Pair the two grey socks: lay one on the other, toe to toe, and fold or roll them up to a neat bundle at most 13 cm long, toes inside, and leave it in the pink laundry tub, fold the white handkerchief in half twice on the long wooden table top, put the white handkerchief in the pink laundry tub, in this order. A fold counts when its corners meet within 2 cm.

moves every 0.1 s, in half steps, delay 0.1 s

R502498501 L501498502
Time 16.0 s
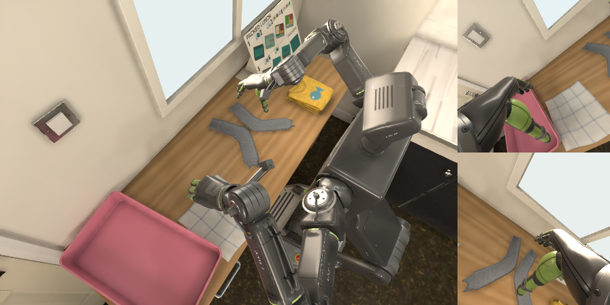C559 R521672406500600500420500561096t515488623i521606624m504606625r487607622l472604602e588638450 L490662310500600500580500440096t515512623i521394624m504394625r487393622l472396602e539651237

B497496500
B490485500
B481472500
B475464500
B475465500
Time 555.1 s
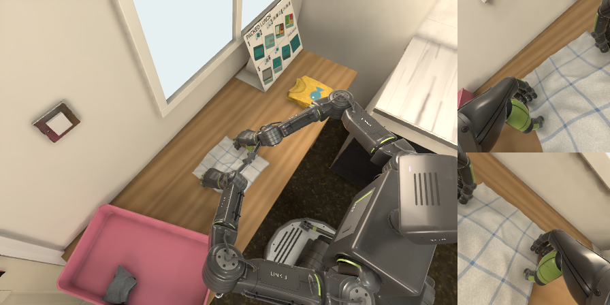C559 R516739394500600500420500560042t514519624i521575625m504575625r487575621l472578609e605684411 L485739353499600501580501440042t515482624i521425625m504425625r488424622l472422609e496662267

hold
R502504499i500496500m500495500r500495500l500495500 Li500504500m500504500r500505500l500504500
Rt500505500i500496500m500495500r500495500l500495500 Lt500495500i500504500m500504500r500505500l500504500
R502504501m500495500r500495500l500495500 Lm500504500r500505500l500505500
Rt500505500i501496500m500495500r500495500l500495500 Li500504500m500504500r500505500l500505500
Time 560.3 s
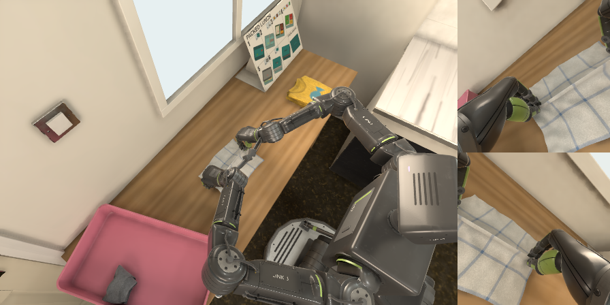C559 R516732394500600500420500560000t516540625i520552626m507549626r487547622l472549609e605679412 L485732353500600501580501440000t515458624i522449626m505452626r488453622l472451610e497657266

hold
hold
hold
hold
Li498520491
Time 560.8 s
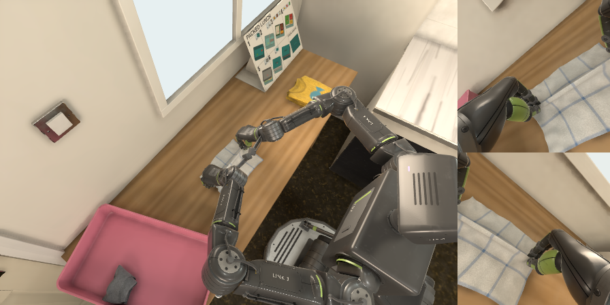C559 R516731394500600500420500560000t516540625i520552626m507549626r487547622l472549609e605679412 L485732353500600500580500440000t515459625i521448626m505451626r488453622l472451610e497657266

L499498498
hold
hold
hold
hold
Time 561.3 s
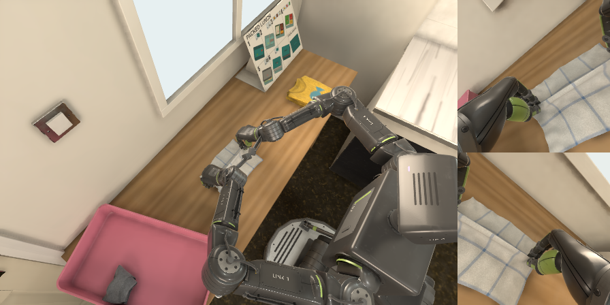C559 R516731394500600500420500560000t516540625i520552626m507549626r487547622l472549609e606679412 L485732353500600500580500440000t516459625i522448626m505451626r488453622l472451610e497657266

hold
hold
hold
hold
hold
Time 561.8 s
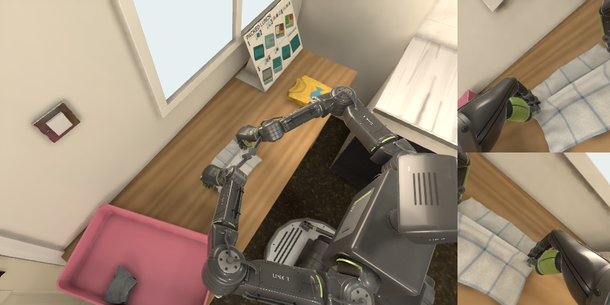C559 R516731394500600500420500560000t516540625i520552626m507549626r487547622l472549609e605679412 L485732353500600500580500440000t516458625i522448626m505451626r488453622l472451610e497657266

hold
hold
hold
hold
hold
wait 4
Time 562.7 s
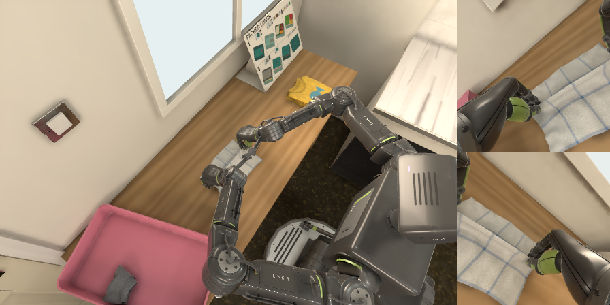C559 R516731394500600500420500560000t516540625i520552626m507549626r487547622l472549609e605679412 L485732353500600500580500440000t516458625i522448626m505451626r488453622l472451610e497657266

hold
hold
hold
hold
hold
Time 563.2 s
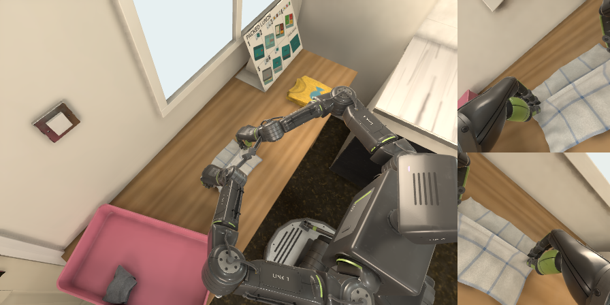C559 R516731394500600500420500560000t516540625i520552626m507549626r487547622l472549609e605679412 L485732353500600500580500440000t516459625i522448626m505451626r488453622l472451610e497657266

hold
hold
hold
hold
hold
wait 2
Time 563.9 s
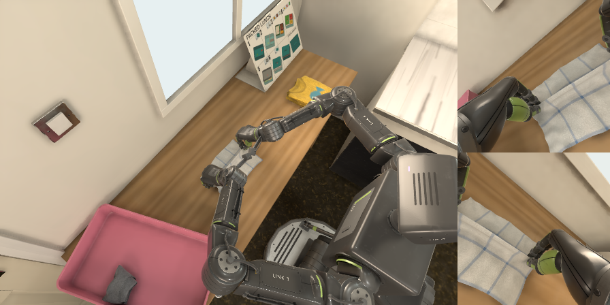C559 R516731394500600500420500560000t516540625i520552626m507549626r487547622l472549609e605679412 L485732353500600500580500440000t516459625i522448626m505451626r488453622l472451610e497657266

hold
hold
hold
hold
hold
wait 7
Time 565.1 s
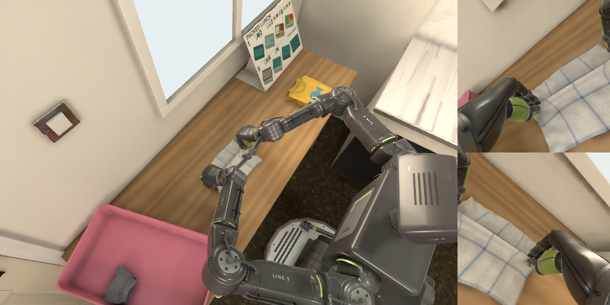C559 R516731394500600500420500560000t516540625i520552626m507549626r487547622l472549609e605679412 L485732353500600500580500440000t516459625i522448626m505451626r488453622l472451610e497657266

hold
hold
hold
hold
hold
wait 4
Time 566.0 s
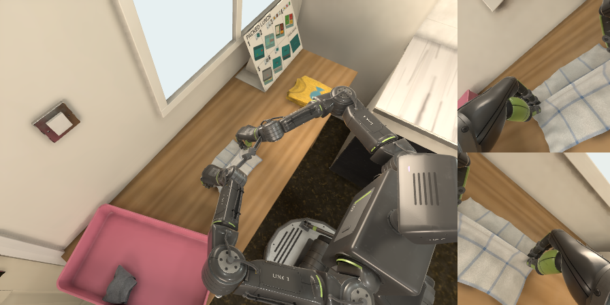C559 R516731394500600500420500560000t516540625i520552626m507549626r487547622l472549609e605679412 L485732353500600500580500440000t516459625i522448626m505452626r488453622l472451610e497657266

hold
hold
hold
R513482491500498500500 L512482489500502500500
R527464481500494500500 L525464478500504500500
R537450473500492500500 L536450471500506500500
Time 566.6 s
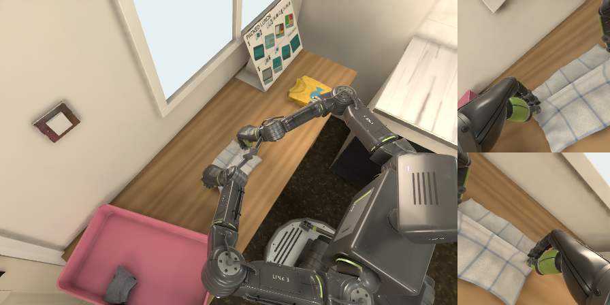C559 R517729392500600500420500559000t516540625i520552626m507549626r487547622l472549609e606678412 L486729352500600500579500439000t516459625i522448626m505452626r488453622l472451610e497656265

R542444471500492500500 L539444468500508500500
R542442471500492500500 L539442466499510502500e508464465
R542442471501492498500 L539442466498510501500
R542446471501492498500 L539444468498508499500
R539448474500494500500 L536448469500508500500
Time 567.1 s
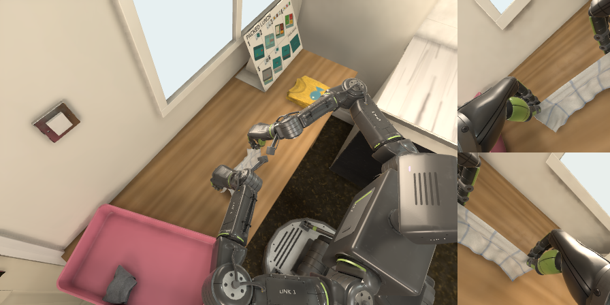C559 R528715385500600500415500553000t516540625i521552626m507549626r487547622l472549609e612672414 L497715344500600500574500433000t516459625i522448626m505452626r488453622l472451610e499648255

R534454477500494500500 L531454472500506500500
R529460479501494498500e514476502 L528462475498506499500
R523470486e512478501 L520472481
R517480491499498498500 L514480487500502500500
R504502499 L501502496500502500500
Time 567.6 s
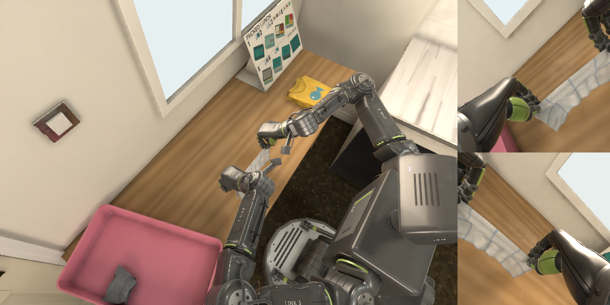C559 R535705379500600500413500549000t516540625i521552626m507549626r487547622l472549609e616666415 L504705339500600500571500430000t516459625i522448626m505452626r488453622l472451610e501643248

R493524510500498500500 L488524505e495508509
R480540519 L477542516499500498500e492516521
R469546528499500498500 L467546526497500497500
R459540534496500493500 L457540531495500494500
R451528540497500491500 L449528537493500494500
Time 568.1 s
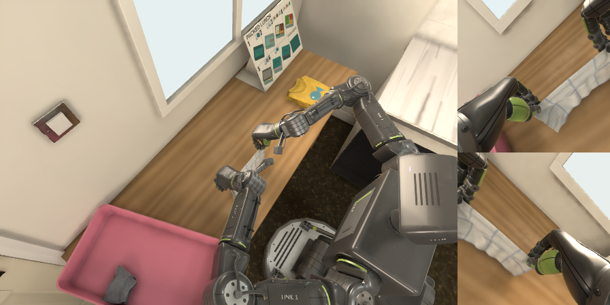C559 R530713383502600499413502549000t516540625i521552626m507549626r487547622l472549609e615670415 L499714343502600499571498429000t516459625i522448626m505452626r488453622l472451610e499646252

R448524541495500490500 L446524540492500491500
R448526543495500490500 L448526541492500491500
R450532542495500490500 L451532540490500491500e499524552
R453536538493500488500 L454536536490502491500e502528557
R456540537491500487500 L454540534489502488500e502538557
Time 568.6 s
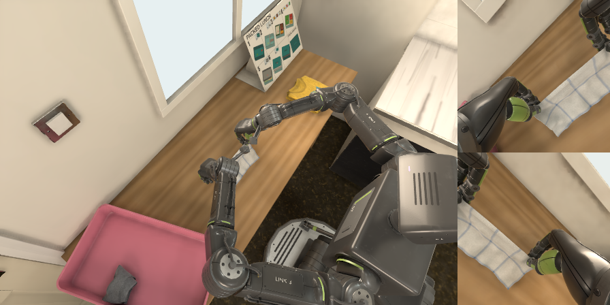C559 R515722394513599493414514548000t516541625i521552626m507549626r487547622l472549609e605674411 L484722353510599490570486430000t516459625i522448626m505452626r488453622l472451610e498653264

R456542535493500488500 L456544535489500488500e505546562
R457540533493500488500 L459542534491500489500e508548563
R462540529493500488500 L462540529490500491500e513548562
R470530524497500491500 L468532524492500491500e517542557
R478522518498500493500 L478524518495500494500
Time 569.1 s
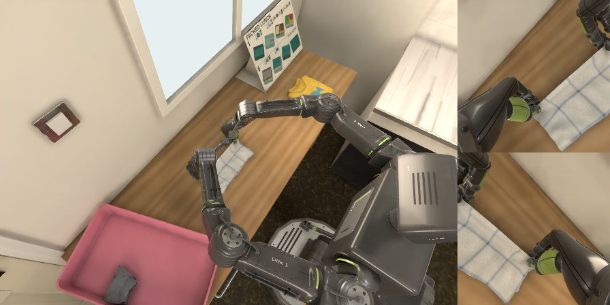C559 R504733403525596486416529547000t516541625i521552626m507549626r487547622l472549609e591678403 L473733362520596480568471432000t516459625i522448626m505452626r488453622l472451610e500664280

R489512509 L489512507
L498500501500500500500
hold
L502498499
hold
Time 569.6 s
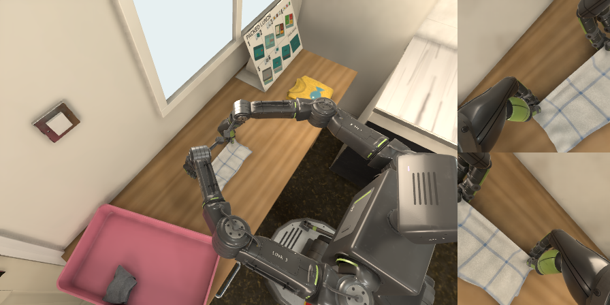C559 R502735404527595485417531546000t516541625i521552626m507549626r487547622l472549609e586680399 L471735364522595479567469433000t516459625i522448626m505452626r488453622l472451610e502668286

R502496499 L503496497
R509482492501500504500 L509482492503500503500
R519464487504500507500 L515464486506500508500
R524452482507500511500 L523450480509500511500
R527446481507500512500e536474527 L527446479509500511500
R529446479507500512500e541472525 L526446476510500509500
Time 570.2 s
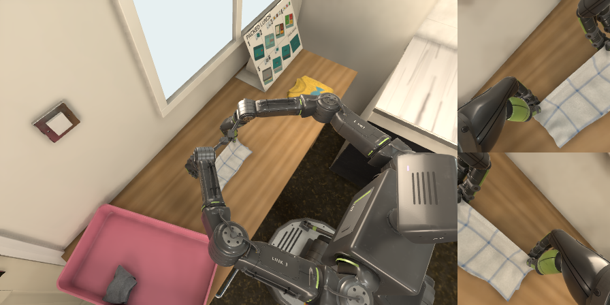C559 R505729402522597488416525547000t516541625i521552626m507549626r487547622l472549609e591677403 L473729362518597483569475432000t516459625i522448626m505452626r488453622l472451610e500662279

R531446480507500512500e539474522 L526446476510500509500e497464455
R535452475505500510500 L531452472510500509500e498462456
R535446475507500512500 L533446472509500511500
R540458472505498510500 L536458469508500509500
R540458470505500510500 L537458467508500509500
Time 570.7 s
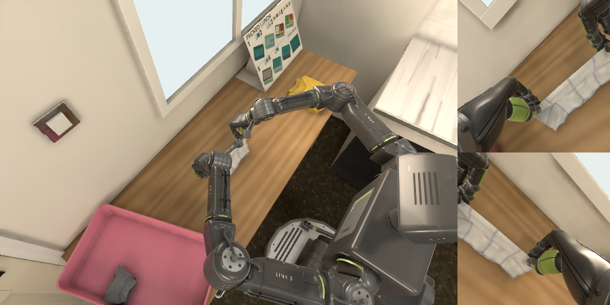C559 R512716396510599495413512549000t516541625i521552626m507549626r487547622l472549609e602670410 L481716356508599492570489430000t516459625i522448626m505452626r488453622l472451610e499651266

R542460471506500508500 L539460466506500508500
R543464469504500507500 L539462466506500508500
R545470467502500507500 L542470464505500506500
R548478466503500505500 L544478463503500503500e508480467
R550488465e525488507 L545488461501500502500e509482469
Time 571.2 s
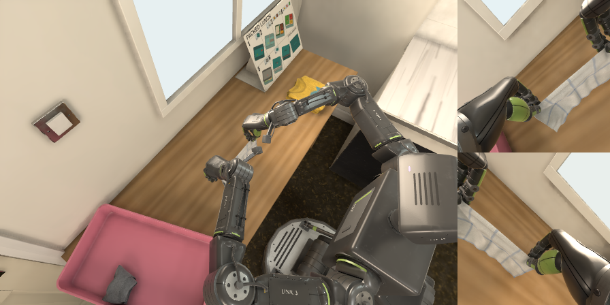C559 R523706388501600499413502549000t516541625i521552626m507549626r487547622l472549609e611667413 L492706347501600499571499429000t516459625i522448626m505452626r488453622l472451610e500644255

R550494465e520488504 L545496461
R545500467 L542500462
R540502472 L537500467
R531502480 L528502475
R523500486 L518502482
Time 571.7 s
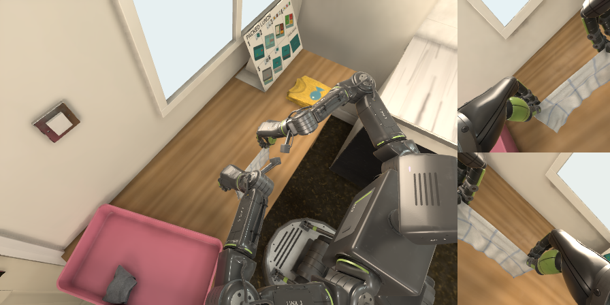C559 R535705379500600500413500549000t516541625i521552626m507549626r487547622l472549609e617665415 L504705338500600501571500429000t516459625i522448626m505452626r488453622l472451610e502641248

L507500490
R504498499
hold
hold
R503498503502500501500
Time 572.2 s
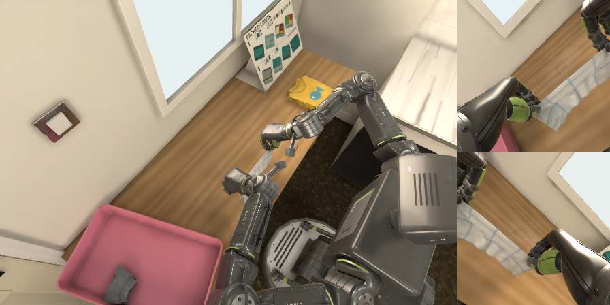C559 R538705377500600499413500549000t516541625i521552626m507549626r487547622l472549609e617665415 L507705336501600500571500429000t516459625i522448626m505452626r488453622l472451610e502641246

hold
hold
hold
hold
hold
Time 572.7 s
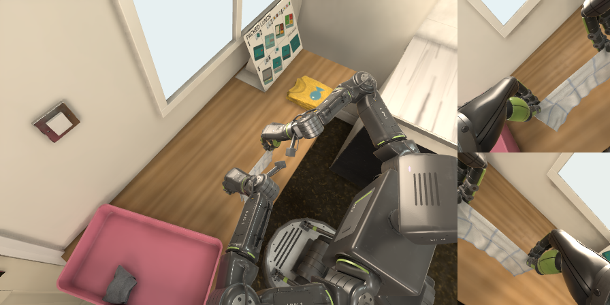C559 R538705377500600500413500549000t516541625i521552626m507549626r487547622l472549609e617665415 L507705336501600500571500429000t516459625i522448626m505452626r488453622l472451610e502641246

hold
hold
hold
R502500501496500493500 L501500498493500496500
R502502501491500483500 L501502498486500490500
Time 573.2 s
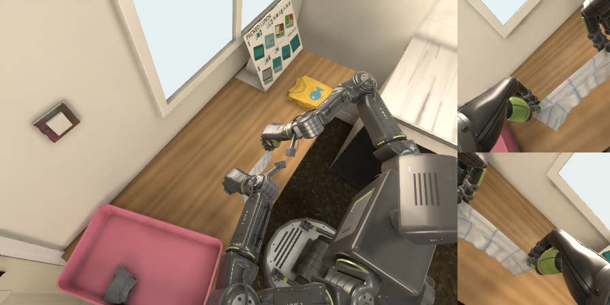C559 R538705377500600500413500549000t516541625i521552626m507549626r487547622l472549609e617665415 L507705336501600500571500429000t516459625i522448626m505452626r488453622l472451610e502641246

R501502502488500478500 L498504499482500484500
R499504502486500475500 L498504499479500479500
R500504500485500473500 L501504498477500479500
R502504501485500473500 L501504498477500479500e500500529
R502504501485500473500 L501504498477500479500
